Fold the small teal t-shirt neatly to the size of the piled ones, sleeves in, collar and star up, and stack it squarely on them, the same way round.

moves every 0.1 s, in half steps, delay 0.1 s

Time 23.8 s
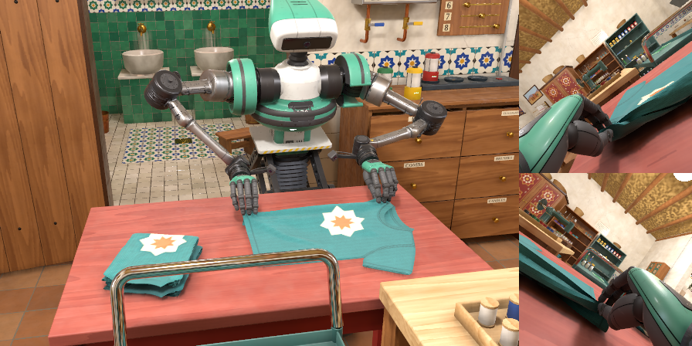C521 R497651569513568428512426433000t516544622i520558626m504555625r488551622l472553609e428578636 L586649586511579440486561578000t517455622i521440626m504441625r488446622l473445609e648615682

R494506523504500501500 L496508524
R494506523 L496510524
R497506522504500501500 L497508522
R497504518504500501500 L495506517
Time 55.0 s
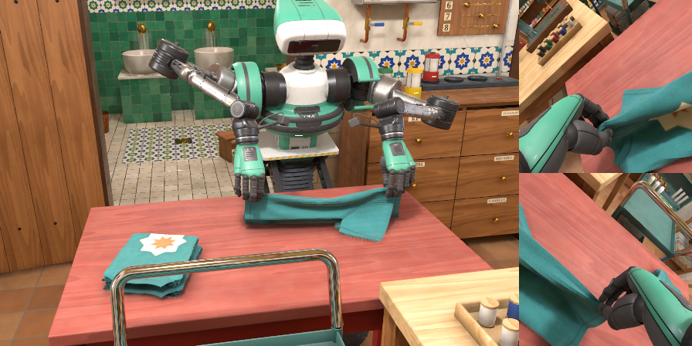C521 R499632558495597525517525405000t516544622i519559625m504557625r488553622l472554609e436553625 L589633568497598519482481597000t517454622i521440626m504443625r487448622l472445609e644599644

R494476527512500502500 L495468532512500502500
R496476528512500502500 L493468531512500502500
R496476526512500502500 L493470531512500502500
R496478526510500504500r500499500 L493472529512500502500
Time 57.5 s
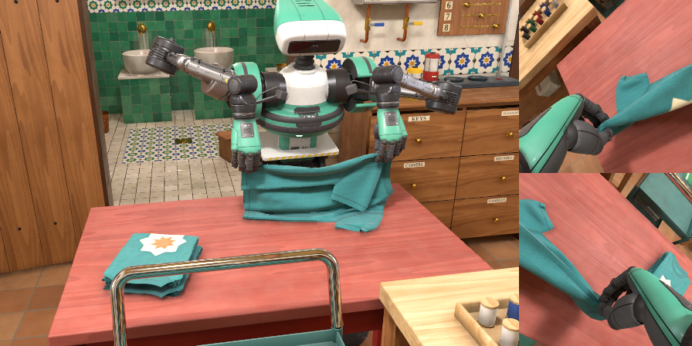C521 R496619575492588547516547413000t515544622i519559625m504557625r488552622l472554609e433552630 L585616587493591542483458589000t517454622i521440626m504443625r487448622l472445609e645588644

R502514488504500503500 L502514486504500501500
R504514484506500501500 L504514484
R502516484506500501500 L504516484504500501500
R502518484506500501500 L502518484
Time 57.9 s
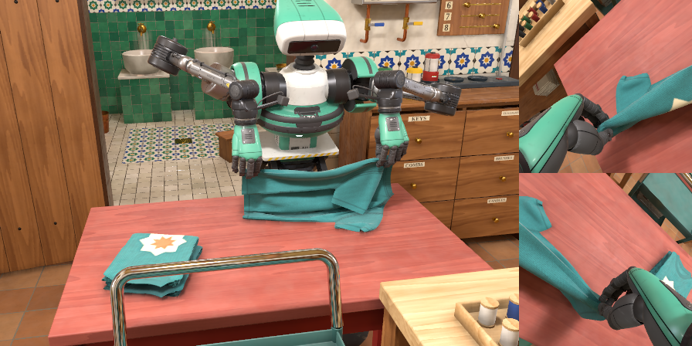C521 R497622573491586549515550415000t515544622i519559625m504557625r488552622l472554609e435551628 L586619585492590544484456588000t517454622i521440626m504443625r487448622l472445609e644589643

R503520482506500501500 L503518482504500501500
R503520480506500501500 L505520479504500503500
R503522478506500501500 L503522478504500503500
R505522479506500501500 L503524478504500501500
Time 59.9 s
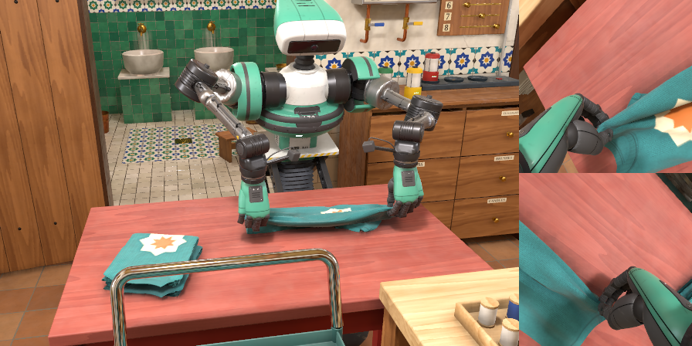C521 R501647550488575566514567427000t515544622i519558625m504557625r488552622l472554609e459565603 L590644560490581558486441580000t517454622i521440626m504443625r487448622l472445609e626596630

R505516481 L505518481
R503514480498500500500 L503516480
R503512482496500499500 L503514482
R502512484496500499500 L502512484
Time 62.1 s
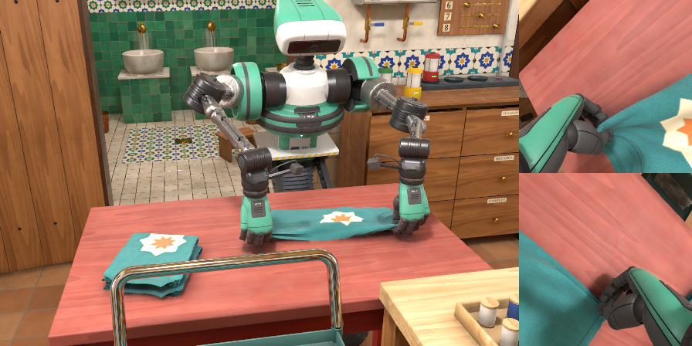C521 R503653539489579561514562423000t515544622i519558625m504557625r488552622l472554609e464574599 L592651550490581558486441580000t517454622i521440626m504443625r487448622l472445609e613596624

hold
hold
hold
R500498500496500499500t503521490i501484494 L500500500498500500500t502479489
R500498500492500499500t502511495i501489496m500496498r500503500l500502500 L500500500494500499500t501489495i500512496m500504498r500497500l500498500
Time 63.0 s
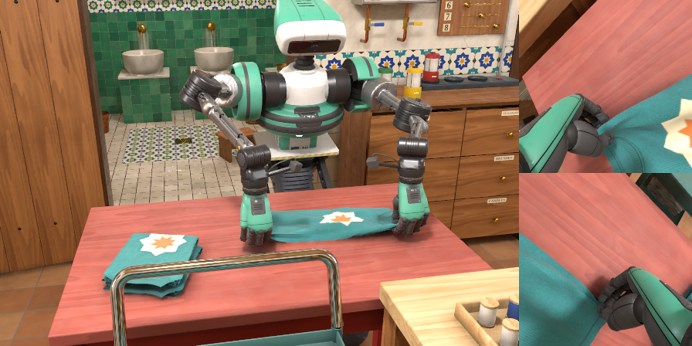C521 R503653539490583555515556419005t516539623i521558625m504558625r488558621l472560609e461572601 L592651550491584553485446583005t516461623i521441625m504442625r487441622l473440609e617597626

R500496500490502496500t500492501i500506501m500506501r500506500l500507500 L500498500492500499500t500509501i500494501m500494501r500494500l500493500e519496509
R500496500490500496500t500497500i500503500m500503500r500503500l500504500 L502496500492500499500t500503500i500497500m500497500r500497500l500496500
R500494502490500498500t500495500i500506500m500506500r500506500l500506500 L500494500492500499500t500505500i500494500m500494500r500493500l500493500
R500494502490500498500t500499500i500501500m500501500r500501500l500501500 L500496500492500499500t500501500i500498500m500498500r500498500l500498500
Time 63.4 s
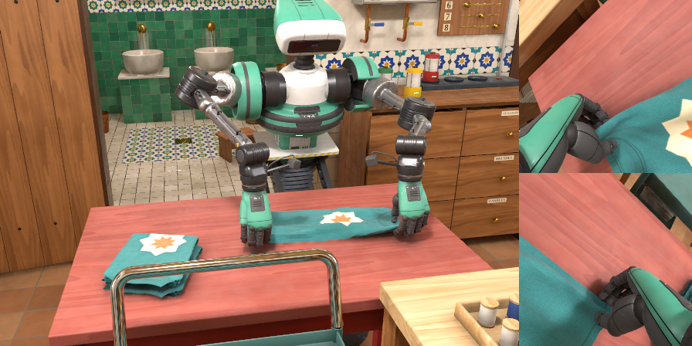C521 R503652539491587549516550415020t515529624i521564626m504564625r488564622l472567609e458570602 L592651550491587548484451586021t515471624i521436625m504436625r487436622l472433609e621597627

R500494500490500498500t500495500i500506500m500506500r500506500l500506500 L500496500492500499500t500505500i500494500m500494500r500494500l500494500
R500494498490500498500t500498500i500502500m500502500r500502500l500502500 L500496500492500499500t500502500i500498500m500498500r500498500l500498500
R501492494490500498500t500494500i500506500m500506500r500506500l500506500 L501494492490500498500t500505500i500495500m500495500r500495500l500495500
R502492490488500498500t500498500i500501500m500501500r500502500l500501500 L502492486488500498500t500502500i500498500m500498500r500498500l500498500
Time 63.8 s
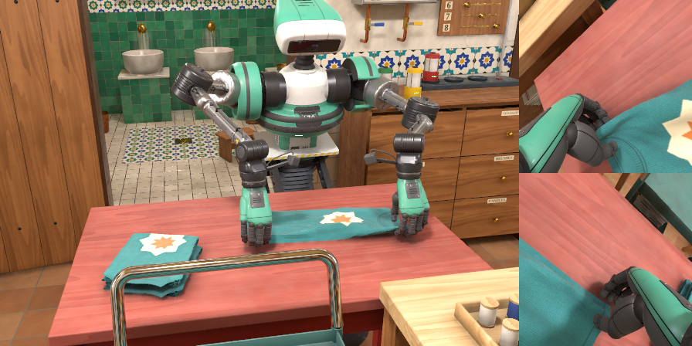C521 R503651538492590542516543411030t515525624i521569626m504569625r488570622l472572609e455568604 L592651549492590542484457589031t515476624i521431625m504430625r487430622l472428609e624598629

R502492486488500498500t500495500i500504500m500504500r500505500l500504500 L505490483486500498500t500504500i500496500m500496500r500496500l500496500
R502490486488500496500t500498500i500501500m500502500r500502500l500502500 L505490483486500498500i500498500m500498500r500498500l500498500
R504490486486500496500t500496500i500504500m500504500r500504500l500504500 L503490482488500498500t500504500i500496500m500497500r500496500l500496500
R502490486486500498500t500498500i500502500m500502500r500501500l500502500 L503490482486500496500i500498500r500498500l500498500
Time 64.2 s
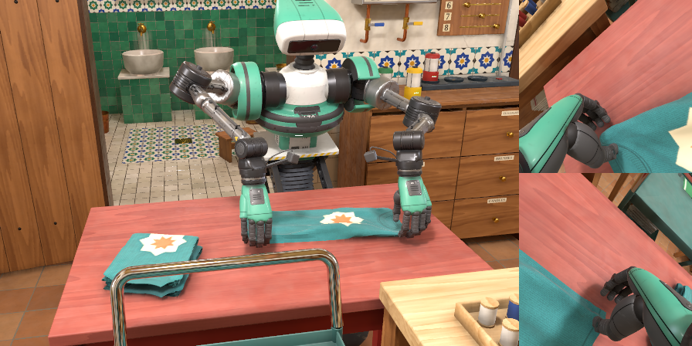C521 R504649535494594534517534408037t515521624i521573626m504573625r488574622l472576609e454566605 L593649545494594534483466592038t515480624i521427625m504426625r487426622l472424610e625597630

R502482490484500498500t500497500i500504500m500503500r500503500l500503500 L502482488484500496500t500503500i500497500m500497500r500497500l500497500
R501472494482500497500i500502500r500501500 L501472494482500497500
R500466498480500497500t500497500i500503500m500503500r500503500l500503500 L501466496480500497500t501503500i500497500m500497500r500497500l500497500
R500466500482500497500 L502466498480500497500
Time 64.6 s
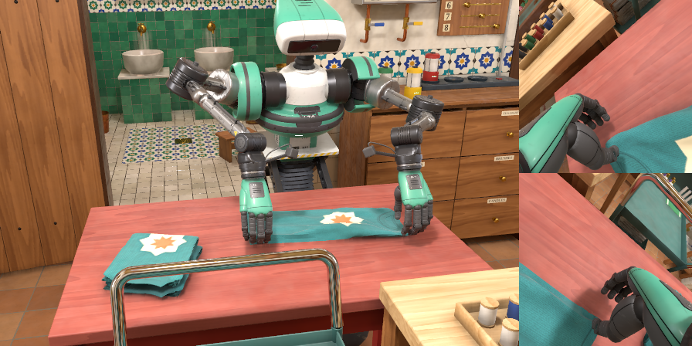C521 R504645532496598522518522404044t515518624i521576626m504576625r488576622l472579609e451563608 L593644542496598522483478596044t515483624i521423625m504423625r487423622l472421610e629596632

R499464504483500495500t500497500i500502500m500502500r500503500l501502500 L499464504482500497500t500502500i500498500m500498500l500498500
R498460510484500496500l501502500 L498460512484500498500t500502500i500498500m500498500r500498500l500498500
R496456514484500498500i500502500m500502500r500502500 L498456516484500498500t500502500e529484519
R496456516484502498500t501498500l500502500 L498456516484500496500t500502500i500498500m500498500r500498500l500498500e527480518
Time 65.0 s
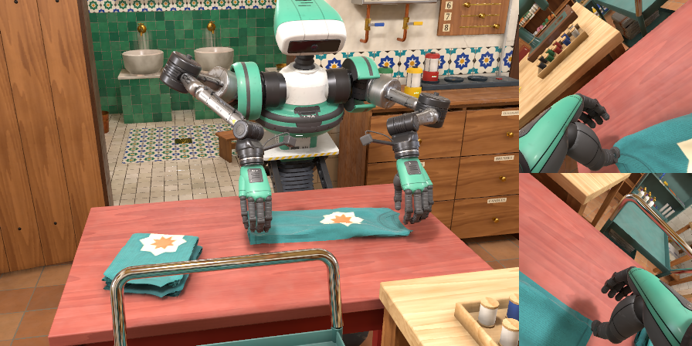C521 R504637533498600510518510402048t514515624i521578626m504579625r488579622l473581609e445560613 L593636543498600510482490598049t515485624i521421625m504421625r487420622l472418610e635594635

R498456516484502498500i500502500m500502500r500502500 L498456516484500496500
R498460516486500498500r500501500 L496460516486500498500t500501500
R498474510492498499500t500499500 L498474510
L499490504498500500500
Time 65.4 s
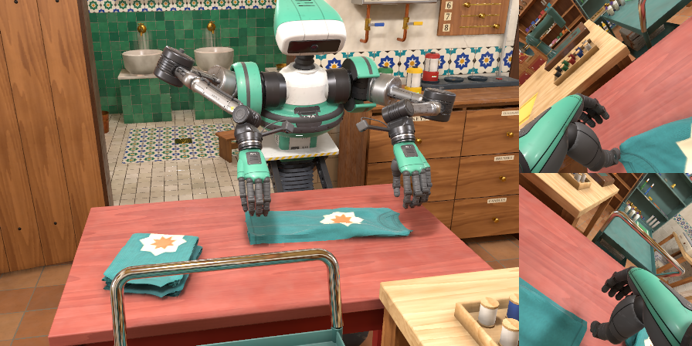C521 R503629536500600500518500402052t515514624i521580626m504580625r488581622l473583609e440557618 L593629546500600500482500598052t515486624i521420625m504420625r487419622l472417610e639592638

R500500500500500500500
hold
hold
hold
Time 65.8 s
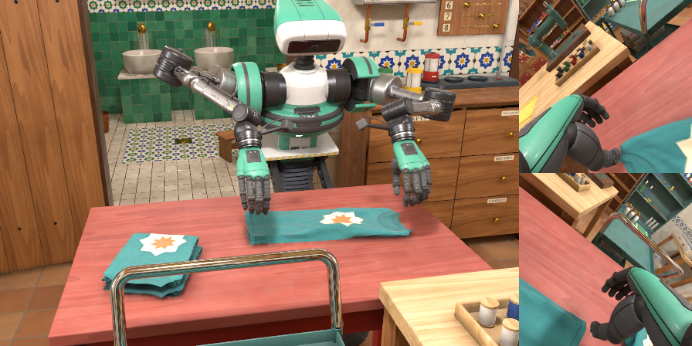C521 R503629536500600500518500402052t515513624i521580626m504580625r488581622l473583609e440557618 L593629546500600500482500598052t515486624i521420625m504420625r487419622l472417610e639592638

hold
L500500500 B500498502
B498493507
B497484514
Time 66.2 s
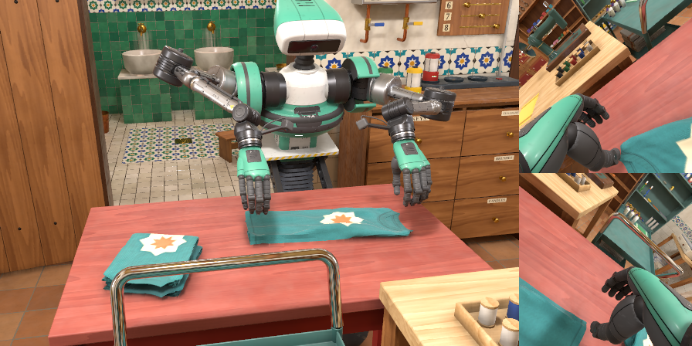C521 R504629536500600500518500402052t515513624i521580626m504580625r488581622l473583609e440557618 L593629546500600500482500598052t515486624i521420625m504420625r487419622l472417610e639592638

B495475521
B494467528
B492460535
B492454540
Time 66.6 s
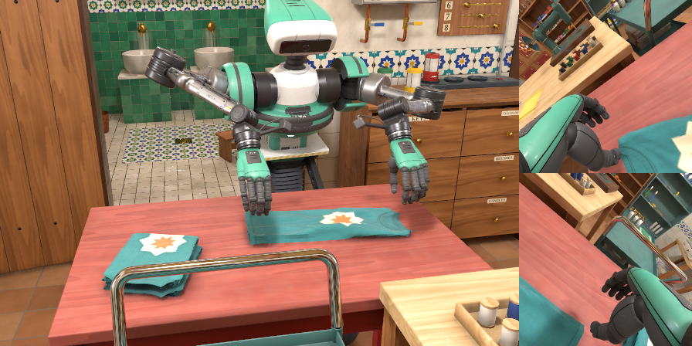C521 R503629533500600500525500403052t515513624i521580626m504580625r488581622l473583609e435557612 L592629550500600500475500597052t515486624i521420625m504419625r487419622l472417610e633592644

B491449544
B491445548
B490443550
B490442551
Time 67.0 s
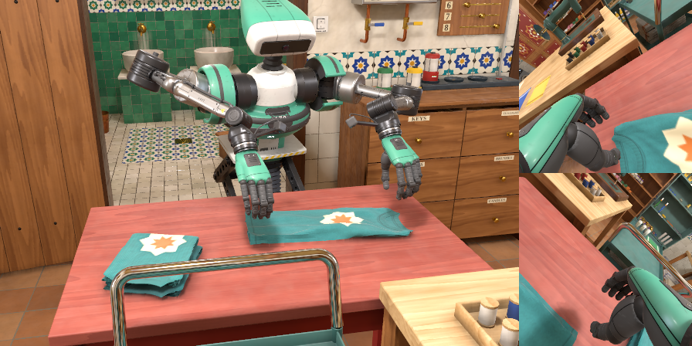C521 R503629529500600500537500407052t515513624i521580626m504580625r488581622l473583609e426557599 L589629557500600500463500593052t515486624i521420625m504419625r487419622l472417610e618592655

B490442551
B491443550
B491447547
B491451542
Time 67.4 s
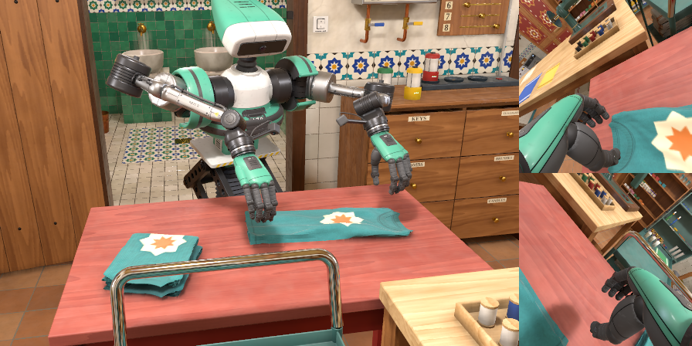C521 R504629524500600500552500415052t515513624i521580626m504580625r488581622l473583609e416557578 L584628565500600500448500586052t515486624i521420625m504419625r487419622l472417610e595592668

B492457538
B493463533
B494471526
B496478519
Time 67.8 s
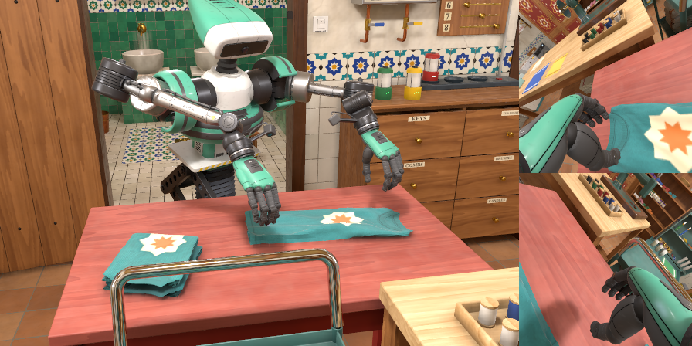C521 R505629520500600500560500420052t515513624i521580626m504580625r488581622l473583609e412557566 L581628569500600500440500580052t515486624i521420625m504419625r487419622l472417610e581592673

B498487511
hold
hold
hold
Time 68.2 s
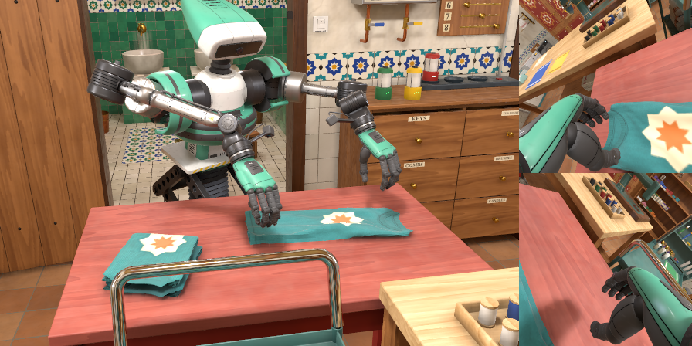C521 R505629520500600500561500421052t515513624i521580626m504580625r488581622l473583609e411557564 L580629570500600500439500579052t515486624i521420625m504419625r487419622l472417610e579592673

hold
hold
hold
R496500499 L498500498 B500500501
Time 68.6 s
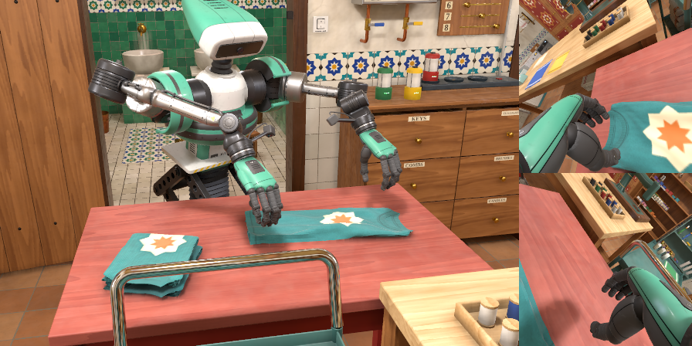C521 R506629520500600500561500421052t515513624i521580626m504580625r488581622l473583609e412557564 L580629570500600500439500579052t515486624i521420625m504419625r487419622l472417610e579592673

R492498499500502500500 L495500495500502500500 B500500503
R486498498 L489500492 B501501506
R480498497500504500500 L486498488500504500500 B501501508
R475500494500504500500 L482498483500504500500 B501500511
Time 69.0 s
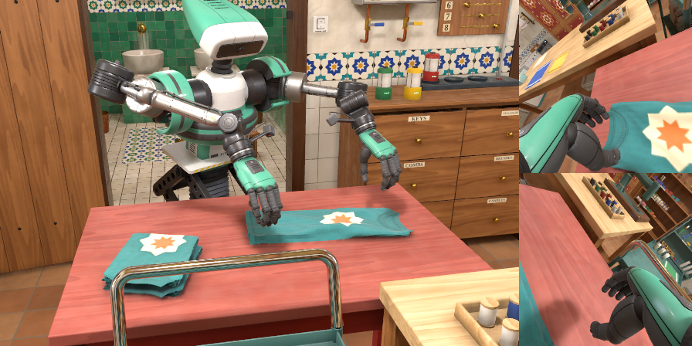C521 R505629520500600500561500421052t515513624i521580626m504580625r488581622l473583609e411558563 L580629570500600500439500579052t515486624i521420625m504419625r487419622l472417610e579592673

R469500493500506500500 L477498478500506500500 B501500513
R461500492500506500500 L471498475500506500500 B502500516
R457500491500506500500 L470500473500506500500 B502501517
R453500489500508500500 L468500471500508500500 B502501520
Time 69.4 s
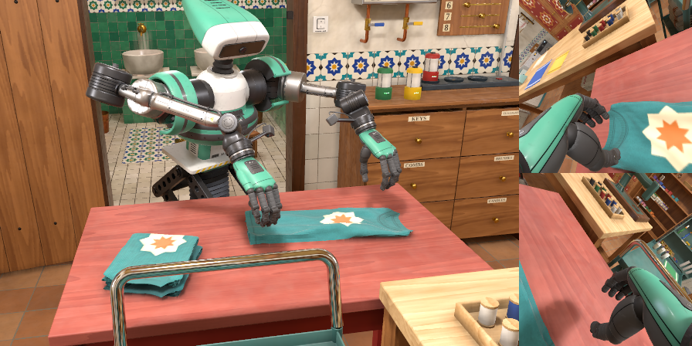C521 R505629520500600500562500421052t515513624i521580626m504580625r488581622l473583609e410560562 L580629570500600501439500579052t515486624i521420625m504419625r487419622l472417610e577592673

R449500488500508500500 L462500468500508500500 B502501521
R447498490500508500500 L461498466498508500500 B503501523
R443500489500510502500 L459498463498510500500 B503501523
R441500487500510502500 L459500461500510500500e483492467 B503501524
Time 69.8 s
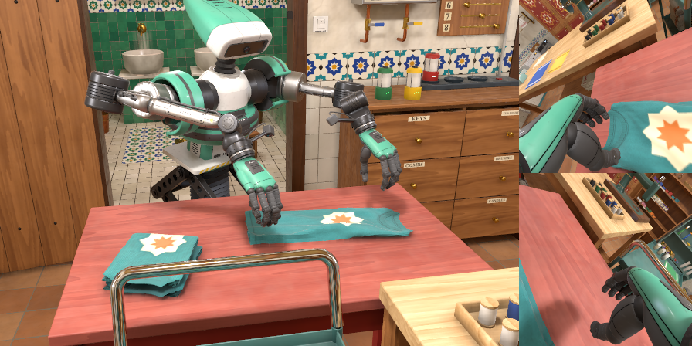C521 R506629520500600500561500421052t515513624i521580626m504580625r488581622l473583609e408565560 L580628570500600500439500579052t515486624i521420625m504419625r487419622l472417610e575592674

R441500487500510502500 L459500463500510500500 B502501524
R441500489502510500500 L457498463500510500500 B502501525
R441500489500510500500 L457500463500510500500 B502501524
R443500489500508500500 L459498463500510500500 B503501524
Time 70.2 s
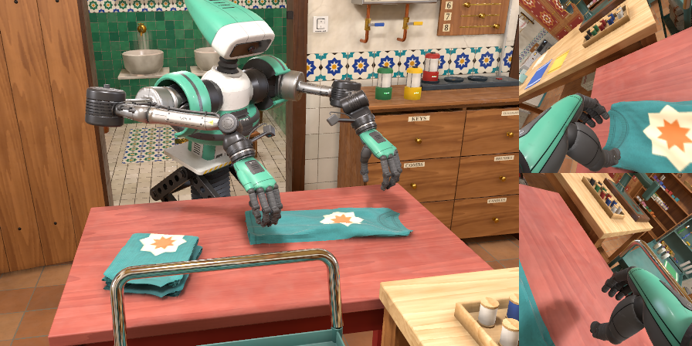C521 R505629520500600500561500421052t515513624i521580626m504580625r488581622l473583609e407575559 L580629570500600501439499579052t515486624i521420625m504419625r487419622l472417610e572591674

R445500487500508500500 L461500464498508500500 B503501523
R449500488502508502500 L465500466498508500500 B503500522
R453500489500508502500 L466500470500508500500 B502500520
R455500491500508502500 L468498473500508500500 B502501518
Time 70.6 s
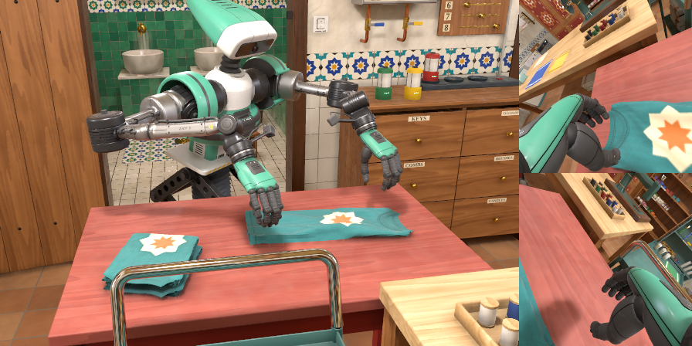C521 R506629520500600500562500421052t515513624i521580626m504580625r488581622l473583609e408591558 L581629570500600500439500579052t515486624i521420625m504419625r487419622l472417610e570591674

R459500492500506500500 L469498475500506500500 B502501516
R467498493500506500500 L477500478500504500500 B502501515
R473500494 L481500481500504500500 B501500513
R477500494500504502500 L484500485500504500500e494492489 B501500510
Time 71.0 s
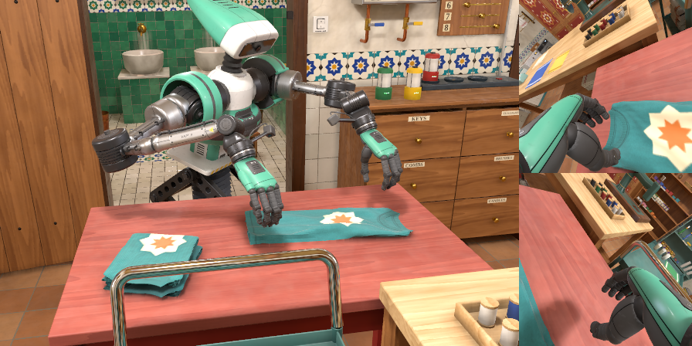C521 R506629520500600500562500421052t515513624i521580626m504580625r488581622l473583609e410601559 L581629570500600501438500579052t515486624i521420625m504419625r487419622l472417610e569591674

R482498497 L487498490 B500500507
R490500498500502500500 L493498495498502500500
R496500499 L496498497
hold
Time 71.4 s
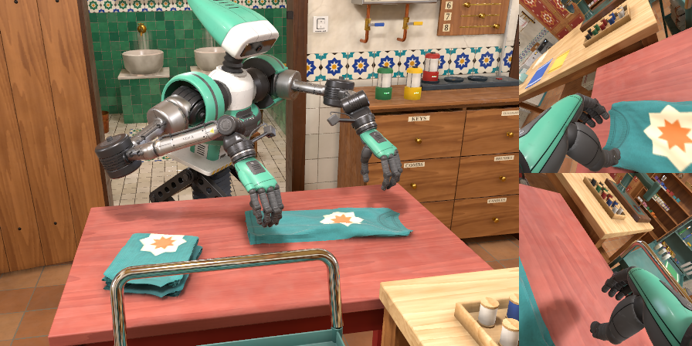C521 R506629520500600500562500421052t515513624i521580626m504580625r488581622l473583609e411605560 L580629570500600500439500579052t515486624i521420625m504419625r487419622l472417610e568591675

hold
hold
L500500502
R500498502
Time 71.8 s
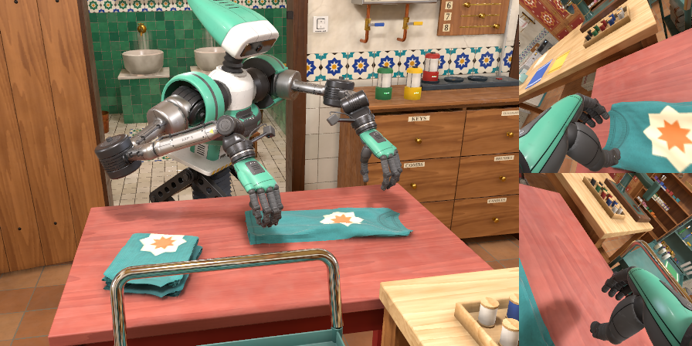C521 R506629520500600500562500421052t515513624i521580626m504580625r488581622l473583609e411605560 L580629570500600500439500579052t515486624i521420625m504419625r487419622l472417610e568590675

hold
hold
R502500500 L498500502
R512500504500494498500 L489500506498496502500
R523498508501488496500 L478500513498492502500t500501500r500499500
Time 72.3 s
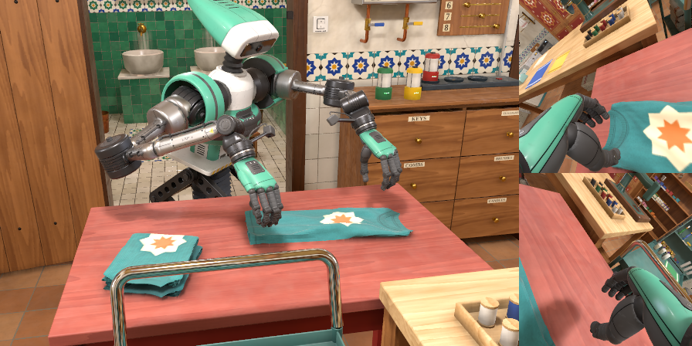C521 R506629520500600500562500421052t515513624i521580626m504580625r488581622l473583609e411605560 L580629570500600500439500579052t515486624i521420625m504419625r487419622l472417610e568591675

R531498509503484496500 L471498518495490503500
R535498509503482496500t500499500i500501500r500501500l500501500 L469500519495490503500i500499500
R537498512503482494500 L467500517495488503500
R539500512503480492500m500501500 L465502517495488503500t500501500m500499500l500499500
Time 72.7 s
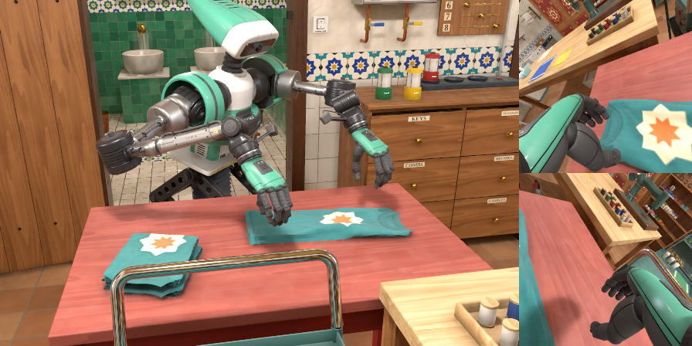C521 R513629522503600502571499429053t515513624i521581626m504580625r488581622l472583609e413599557 L574629574498600496433501574053t515487624i521419625m504419625r487419622l472417610e570592679

R542500515505478493500 L461502516495488503500
R542500515505476495500r500501500 L461502518495486503500r500499500
R544500517505476495500 L461500518495484503500
R544500517503476494500t500499500i500501500l500501500 L461502516493484505500i500499500m500499500e501502504
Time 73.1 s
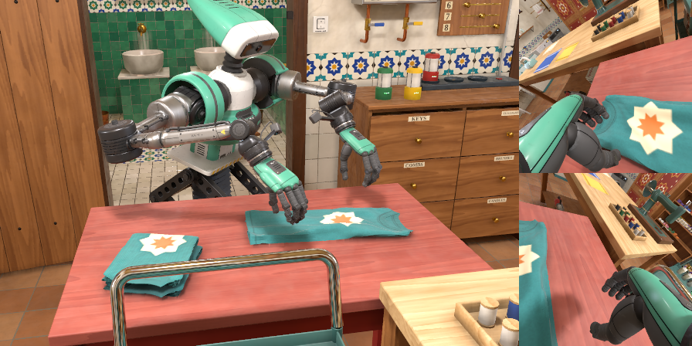C521 R522629525506600506581499442054t515513624i521581626m504581625r488582622l472584609e417588554 L566629577496600492426503567054t515488624i521419625m504419625r487418622l472416610e571594680

R542500519505474495500 L462504512493484503500e500500502
R541502521505474495500m500501500 L462504512493484503500t500501500l500499500
R541504521505474495500 L462506510495484503500
R541504523505472495500r500501500 L464506509495484503500r500499500
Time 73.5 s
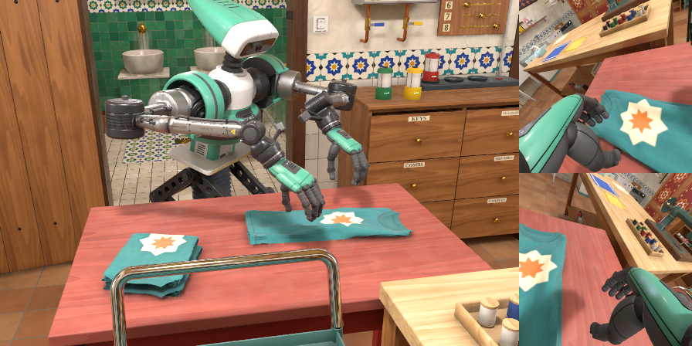C521 R531630529508599510590497457055t515512624i521582626m504582625r488582622l472585609e423574553 L558630580495599487418504558055t515488624i521418625m504418625r487418622l472415610e570595680

R537504522505472495500 L467506507496484501500
R535504524505474495500 L469506505496484501500
R533506523505474497500 L471508504496484501500
R531506523504474499500t500499500i500501500l500501500 L473508502496484501500i500499500m500499500
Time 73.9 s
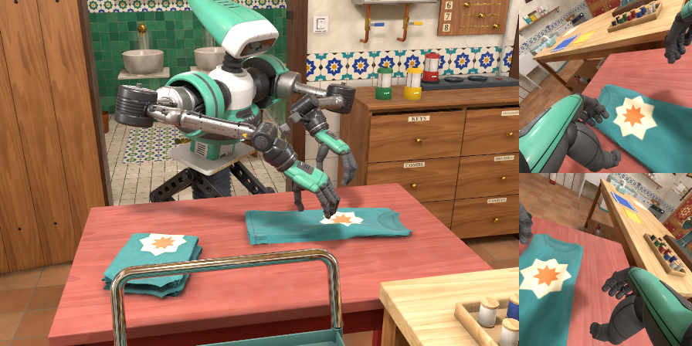C521 R537631533508599515596496473055t515512624i521582626m504582625r488583622l472585609e429570551 L552631581495598483413504549056t515489624i521418625m504418625r487417622l472415610e569596678

R527506524504474499500 L478510501496484501500
R523506524505474497500 L480510501496484501500
R519508523504474499500 L482510499498484500500
R517508523502476498500 L486510500498486500500
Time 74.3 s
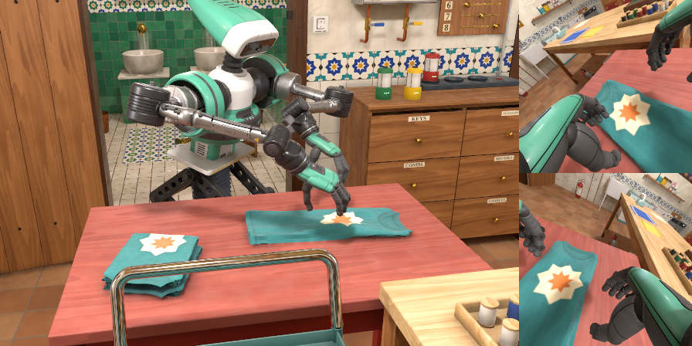C521 R543632538506598519600496492056t515511624i521583626m504582625r488583622l472586609e437569550 L547633581496598479408505538057t515489624i521417625m504417625r487417622l472415610e567598675

R515508523502478498500 L488510500498486500500
R511510520502480500500 L492510501500486500500e490500484
R507510519500480500500 L492510499500488500500e490498484
R505510517500480500500 L494512497500488500500e490502486
